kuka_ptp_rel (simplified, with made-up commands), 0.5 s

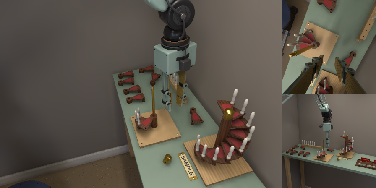R joints 5 55 81 -5 43 -106, 944 -95 138, 1 -6 -100, 97 26 -1, 44. Torso joints 270. Base. Camera 696 -617 652, 17 76 -63, 96 -27 -7

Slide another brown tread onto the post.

PTP_REL {A1 -4.11, A2 10.68, A3 -20.70, A4 -3.90, A5 11.11, A6 11.89}
